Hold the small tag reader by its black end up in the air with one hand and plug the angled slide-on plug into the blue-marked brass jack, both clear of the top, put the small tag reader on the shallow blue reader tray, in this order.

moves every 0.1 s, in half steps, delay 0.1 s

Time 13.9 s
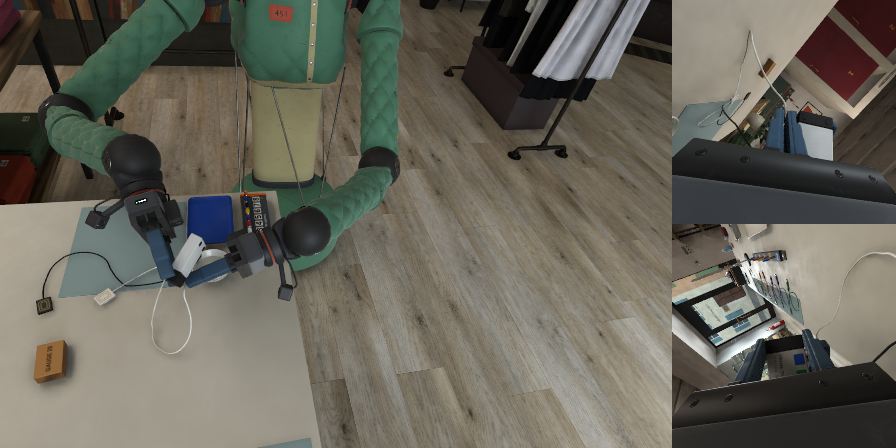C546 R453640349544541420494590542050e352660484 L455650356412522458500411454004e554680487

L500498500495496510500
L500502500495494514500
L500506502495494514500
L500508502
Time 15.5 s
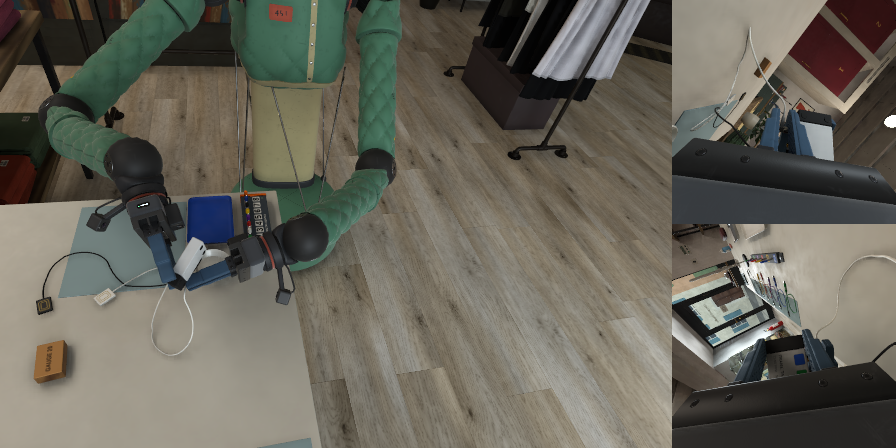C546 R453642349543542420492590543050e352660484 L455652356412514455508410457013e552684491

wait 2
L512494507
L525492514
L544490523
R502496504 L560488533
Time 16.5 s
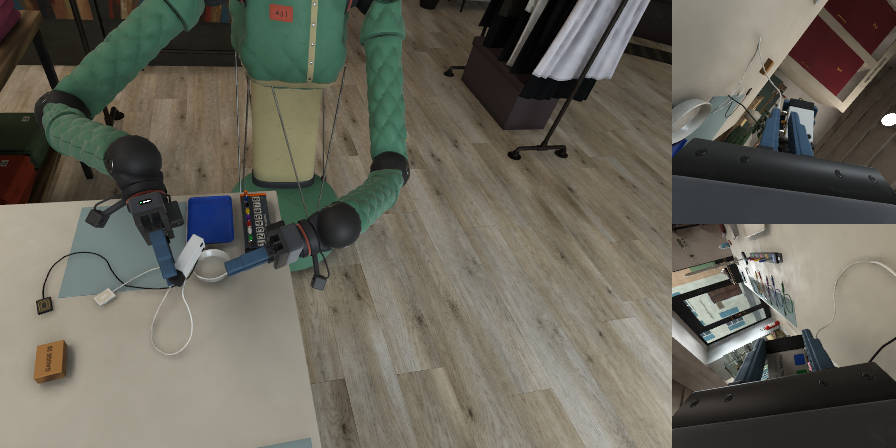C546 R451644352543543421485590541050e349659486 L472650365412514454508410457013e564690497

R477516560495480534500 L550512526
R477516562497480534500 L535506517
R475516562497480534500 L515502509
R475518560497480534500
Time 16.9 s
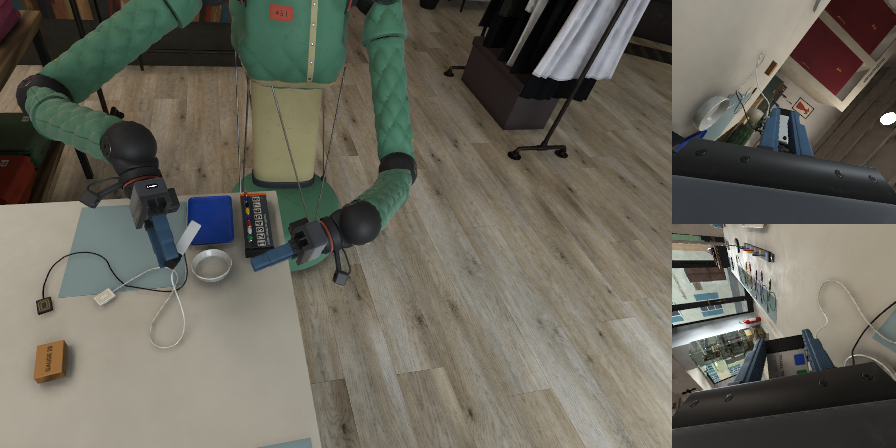C546 R446647364543551425459585534050e339653491 L481652369412513454508410457013e572693503

R475518562495480536500
R475514560495480534500 L502496502
R475516564495480536500
R477514562497480534500
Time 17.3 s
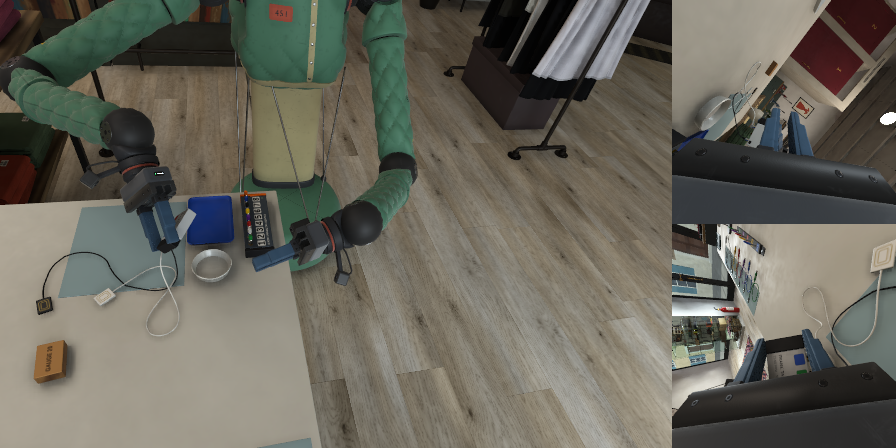C546 R441652377539558429435572523050e329646498 L482653369412514455508410457013e572694503

R477514560497482534500
R473514560497482534500
R475516560495480534500
R475516562495480536500
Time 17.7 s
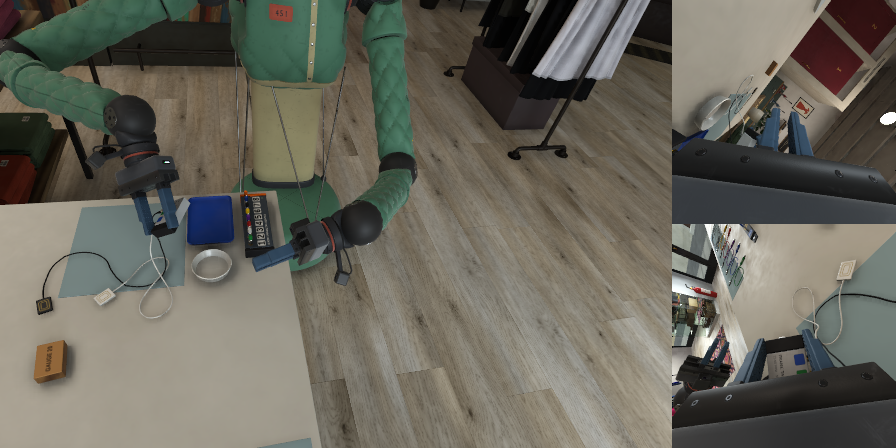C546 R435655389533565432417554512050e321639504 L481653369412513455508410457013e572694503

R477516560495480536500
R479516561497480536500
R492518556497482534500
R508520551496482532500
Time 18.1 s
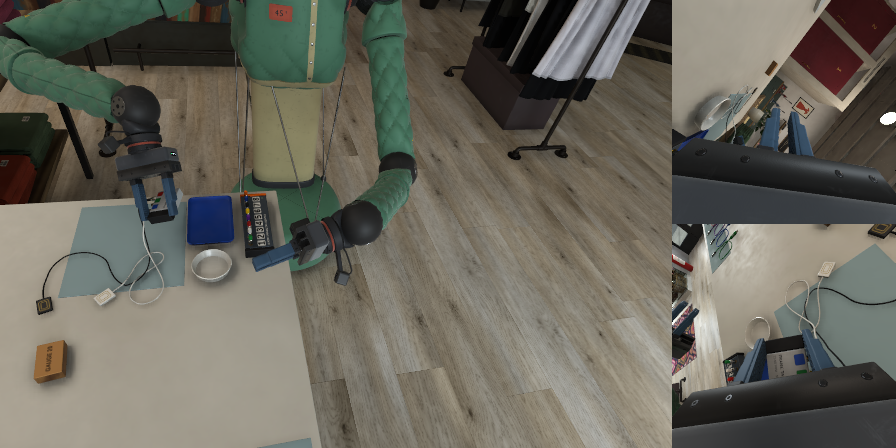C546 R430660401526571434405532497050e315633510 L482653369412513455508410457013e572694503

R539524545496482530500
R565528539498484530500
R586530531498486528500
R587528523498488522500
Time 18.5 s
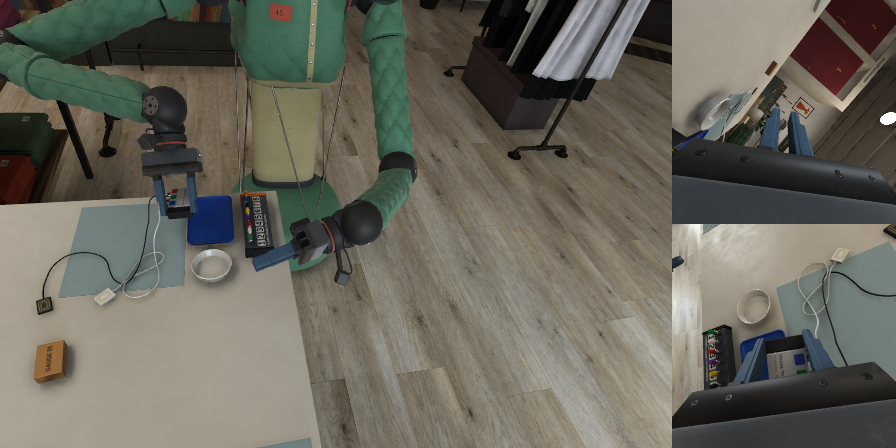C546 R440666410518574435402510484050e318635506 L482653369412513455508410457013e572694503

R571522518497490516500 L502496502
R549512512497494510500
R523504508500498506500
R510498505
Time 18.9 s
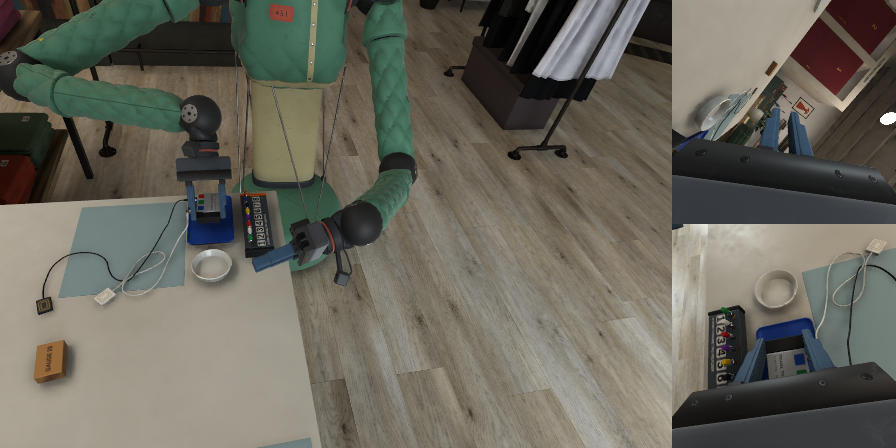C546 R452670413514574435402500479050e328642496 L481653369412513455508410457013e572694503

hold
hold
hold
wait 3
R500506502500498500500
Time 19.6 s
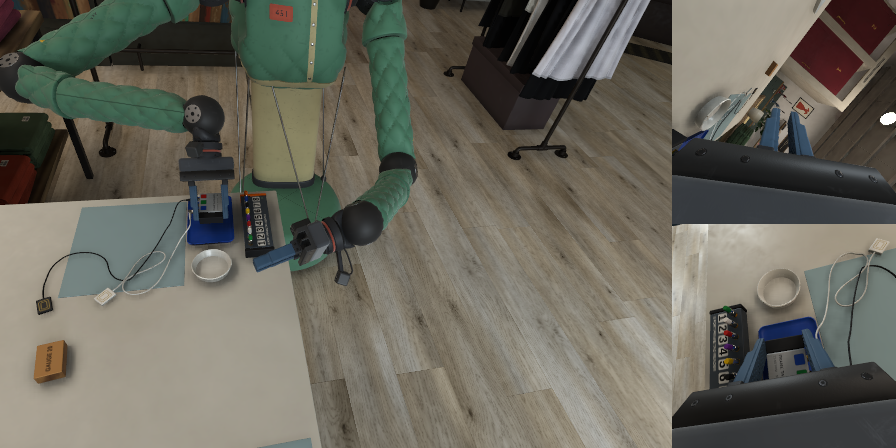C546 R453670413514575435402499479050e329642495 L482653369412514455508410457013e572694503

R500514500
R500522500
R502522500
R502520500498500500500
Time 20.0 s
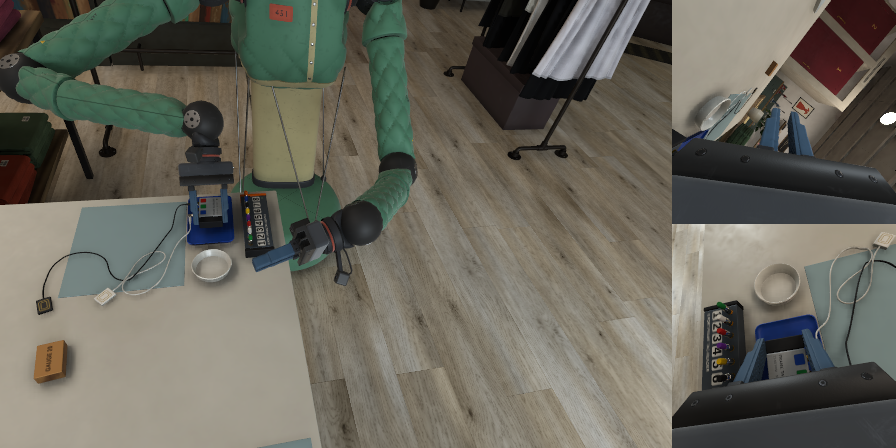C546 R452674412514575435403499478050e329643496 L482653369412514455508410457013e572694503

R502512500
hold
R502500502
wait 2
R502500502500500502510
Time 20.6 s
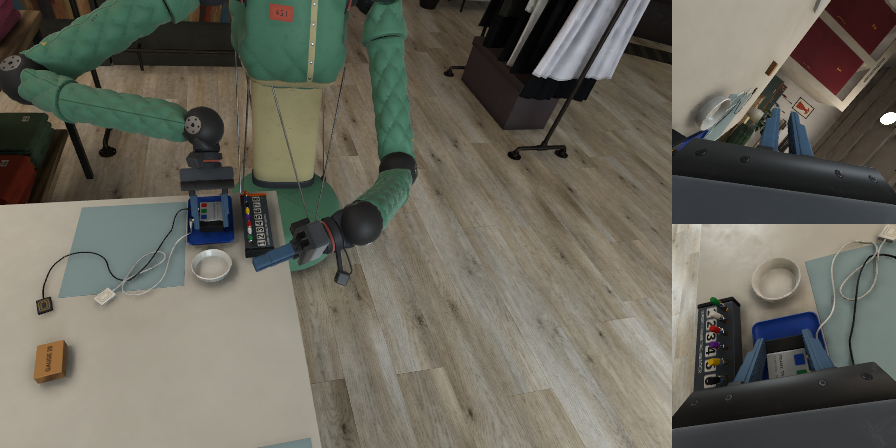C546 R452677412515574434403499478050e329645497 L482653369412514455508410457013e572693503

hold
hold
hold
hold
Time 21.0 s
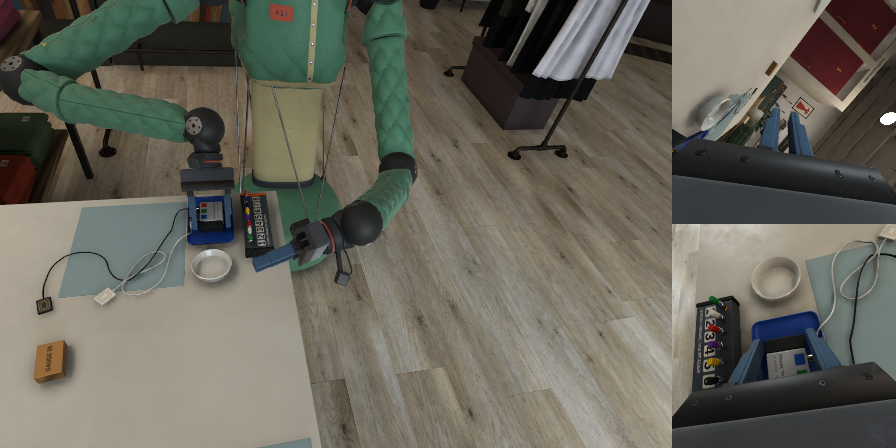C546 R453677412514574434403499478060e329645496 L482653369412514455508410457013e572694503

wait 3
R500482502
R500464504
R499436510
R501416518
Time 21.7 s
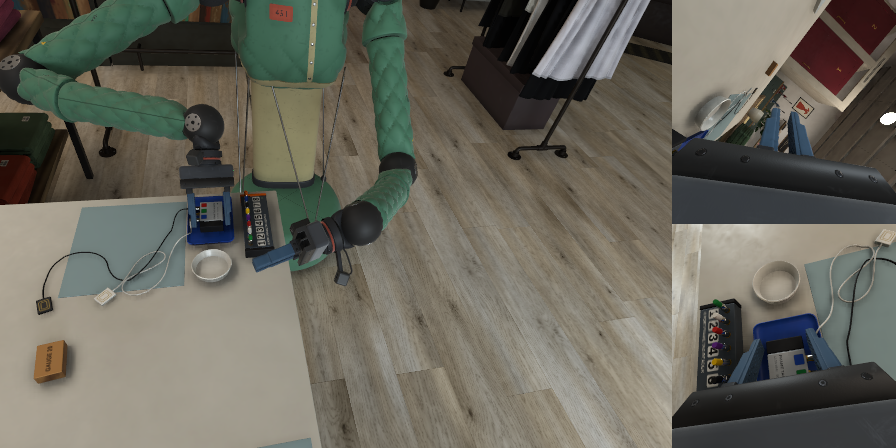C546 R452674412514574434403499478060e329643496 L482653369412514455508410457013e572694503

R498404528
R495406534
R496426530
R498448522
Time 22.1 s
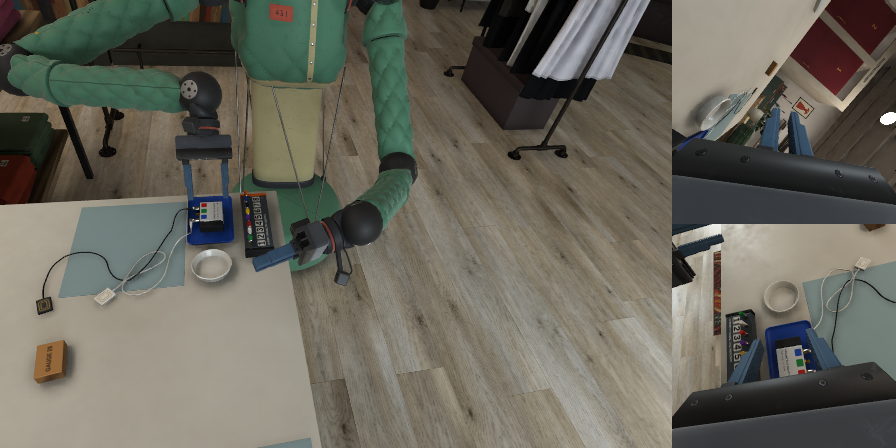C546 R451657417514574434403499478060e327636495 L482653369412513455508410457013e572694503

R499474510
hold
hold
hold
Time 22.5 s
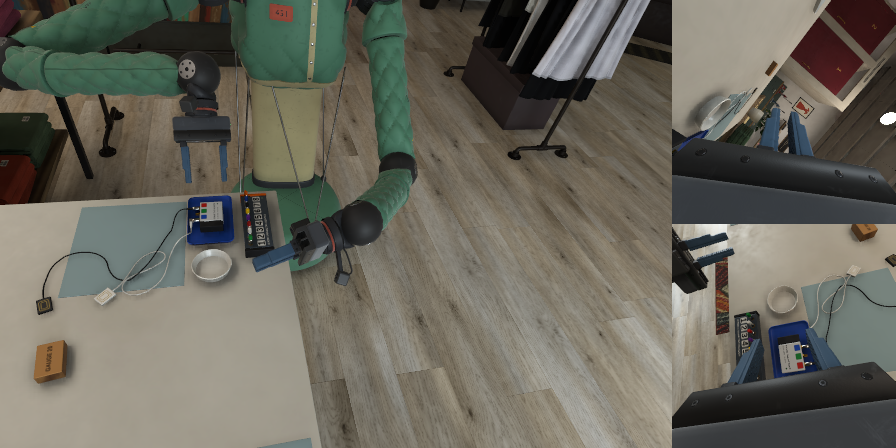C546 R451650420514574434403499478060e326634494 L482653369412514455508410457013e572694503

hold
hold
hold
hold
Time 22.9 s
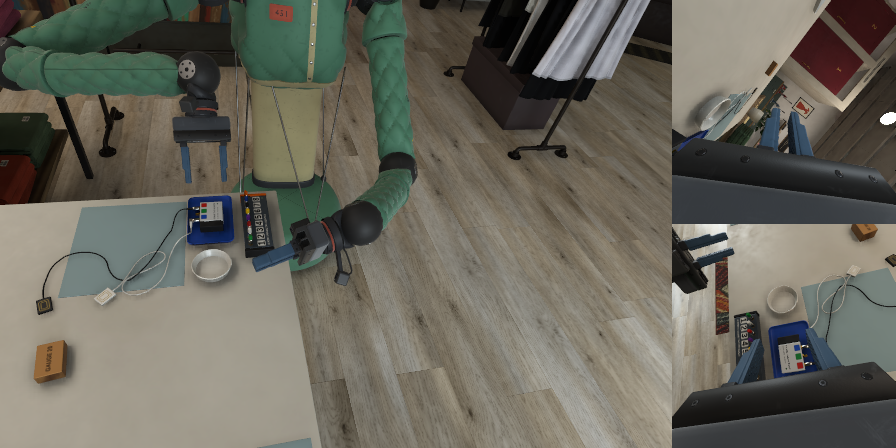C546 R451650420514574434403499478060e326634494 L482653369412514455508410457013e572694503

hold
hold
hold
hold
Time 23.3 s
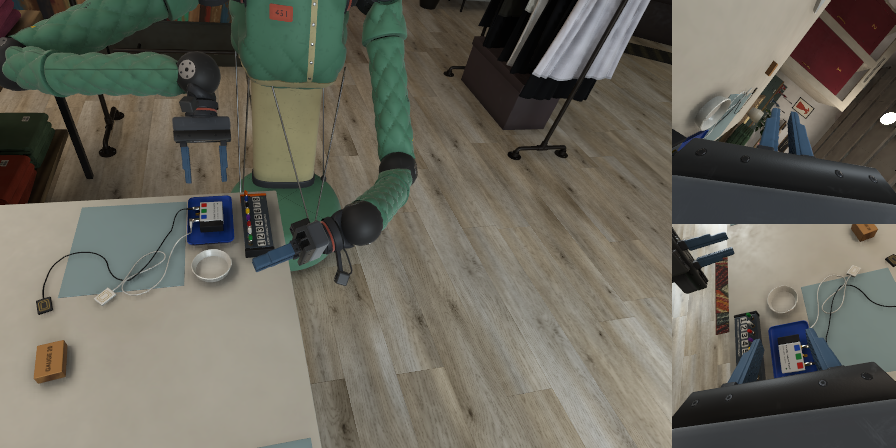C546 R451650420514574434403499478060e326634494 L482653369412514455508410457013e572694503

done
